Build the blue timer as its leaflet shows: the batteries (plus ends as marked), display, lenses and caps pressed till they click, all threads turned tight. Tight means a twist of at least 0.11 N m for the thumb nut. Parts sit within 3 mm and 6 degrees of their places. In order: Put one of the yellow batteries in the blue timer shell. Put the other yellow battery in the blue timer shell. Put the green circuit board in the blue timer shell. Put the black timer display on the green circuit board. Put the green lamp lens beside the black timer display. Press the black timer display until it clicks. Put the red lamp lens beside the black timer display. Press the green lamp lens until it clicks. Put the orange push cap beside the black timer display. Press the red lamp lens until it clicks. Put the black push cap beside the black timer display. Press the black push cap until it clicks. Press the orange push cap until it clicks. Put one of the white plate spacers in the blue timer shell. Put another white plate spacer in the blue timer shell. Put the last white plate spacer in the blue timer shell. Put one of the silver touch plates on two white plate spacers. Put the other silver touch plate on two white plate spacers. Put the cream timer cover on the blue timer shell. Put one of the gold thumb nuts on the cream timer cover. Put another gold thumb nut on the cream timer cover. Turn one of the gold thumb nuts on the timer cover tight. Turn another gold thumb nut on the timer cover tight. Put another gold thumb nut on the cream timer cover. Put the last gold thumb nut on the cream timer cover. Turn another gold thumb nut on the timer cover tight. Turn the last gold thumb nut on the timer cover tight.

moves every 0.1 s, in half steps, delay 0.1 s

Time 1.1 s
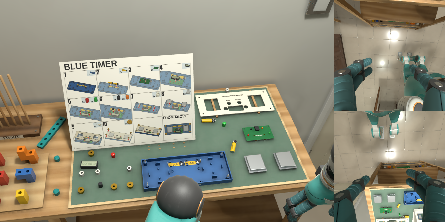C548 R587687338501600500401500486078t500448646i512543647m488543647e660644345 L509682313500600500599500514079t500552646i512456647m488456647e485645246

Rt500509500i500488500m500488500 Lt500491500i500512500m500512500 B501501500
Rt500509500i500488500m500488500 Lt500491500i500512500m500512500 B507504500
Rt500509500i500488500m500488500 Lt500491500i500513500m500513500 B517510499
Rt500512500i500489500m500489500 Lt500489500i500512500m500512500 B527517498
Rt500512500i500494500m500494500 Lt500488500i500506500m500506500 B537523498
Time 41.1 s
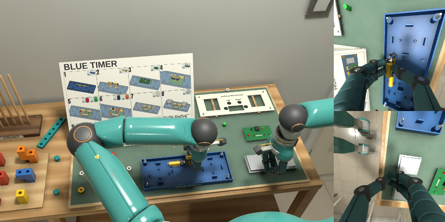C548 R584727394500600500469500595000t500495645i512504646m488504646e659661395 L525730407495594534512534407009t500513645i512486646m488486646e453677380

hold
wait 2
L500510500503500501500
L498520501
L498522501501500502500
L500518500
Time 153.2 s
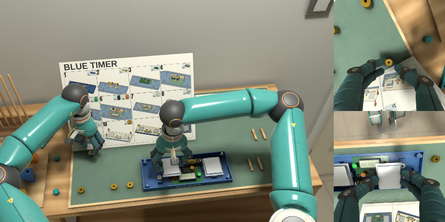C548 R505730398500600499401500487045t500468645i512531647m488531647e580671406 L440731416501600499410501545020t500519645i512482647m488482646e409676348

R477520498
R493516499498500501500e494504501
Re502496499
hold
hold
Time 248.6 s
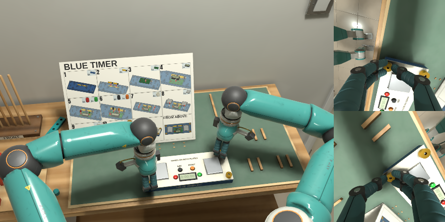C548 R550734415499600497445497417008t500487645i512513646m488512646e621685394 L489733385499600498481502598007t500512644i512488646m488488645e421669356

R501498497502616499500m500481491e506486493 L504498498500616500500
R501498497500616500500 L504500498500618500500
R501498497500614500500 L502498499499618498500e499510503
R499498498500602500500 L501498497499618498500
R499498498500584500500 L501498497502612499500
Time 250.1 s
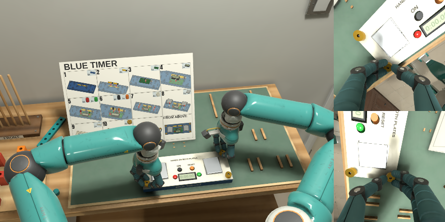C548 R550734414500600502472498596007t500487645i512512646m488511646e622682393 L489733384496600502579504439007t500512644i512488646m488488645e421678358

R500498500500520500500 L502500499499518498500
R500500500500496500500 L500500500500496500500
hold
hold
hold
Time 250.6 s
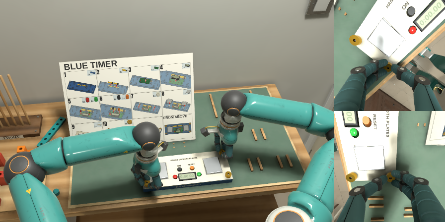C548 R550734414500600502480498598007t500487645i512512646m488511646e621682393 L489733385497600502573504432007t500512644i512488646m488488645e421679358

hold
L499498498500524500500t500482491i500516493m500516493
L499496498500548500500i500515494
L499496498500554500500
L499496498500554500500t500481491i500517493
L499498498500556500500t500479489i500519491m500518492
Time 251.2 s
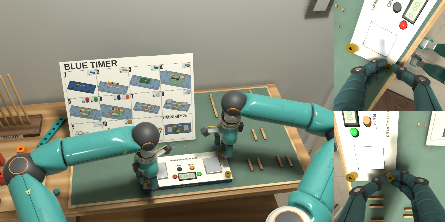C548 R550734414500600502480498598007t500488645i512512646m488511646e621682393 L489733384497600503556504417007t500512644i512488646m488488645e420680358

L499500498500554500500
L500498500500540500500
L500498500500526500500
L500500500500500500500
hold
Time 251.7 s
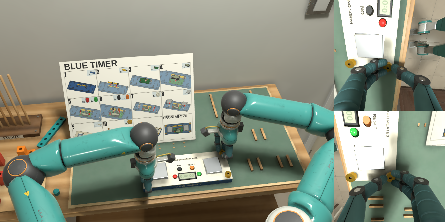C548 R550734414500600502480498598007t500488645i512512646m488511646e621682393 L489732384498600503513504401007t500512644i512488646m488488645e419681358

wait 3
Rt500523488i500482493 Lt500480490i500518492m500517493
Rt500512495i500491497m500491497 Lt500490496i500509497m500508497
R500496500t500499500i500500501m500500501 L500496500t500501500i500500501m500499500
R500492500t500498500i500501500m500502500 L500490500t500502500i500498500m500498500
R500486500t500498499i500503499m500502499 L500484500t500502500i500497500m500497500
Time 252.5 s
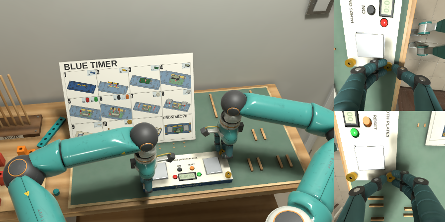C548 R550734414500600502480498598010t500486646i512513647m488513648e621681393 L489732384498600503517503402010t500514645i512487647m488487646e419681358

R502468499t500497499i500504499m500503499 L499468498t500503500i500497499m500497500
R505450497t500492500i500509500m500510500 L496452497t500509500i500491500m500491500
R520436495t500484501i500517501m500517500 L487436486t500517501i500483500m500483501
R536428492t500482501i500518501m500520500 L475426474t500518500i500481500m500482500
R547428491t500486500i500514500 L468428464t500514500m500486500
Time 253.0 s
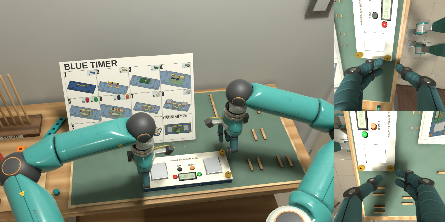C548 R553721413500600502480498598033t500475645i512525647m488524647e622678392 L487720382498600503517504402033t500526645i512475647m488476646e419676356

R549434491 L468436464m500492500
R537454494m500503500 L475452474e481470474
R522472496 L483470483
R511486499 L492488493
hold
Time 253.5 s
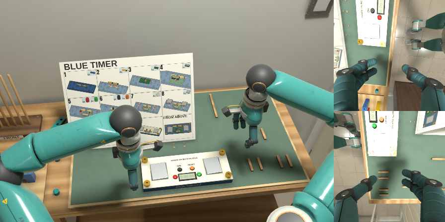C548 R563708411500600502480498598054t500464645i512535647m488535647e629673385 L480706375499600504517504402054t500536645i512465647m488465646e413668349

L500500500
hold
hold
hold
hold
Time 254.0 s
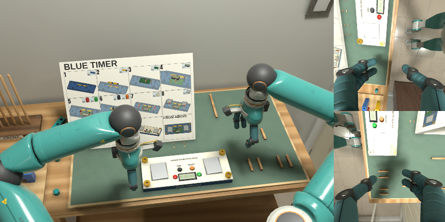C548 R563708411500600502480498598054t500464645i512536647m488535647e629672385 L480706375498600503517504402054t500536645i512464647m488465646e413667349

hold
hold
hold
hold
hold
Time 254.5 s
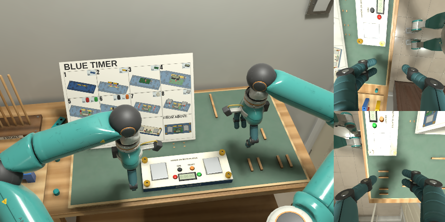C548 R563708411500600502480498598054t500464645i512536647m488535647e629672385 L480706375498600503517504402054t500536645i512464647m488465646e413667349

done
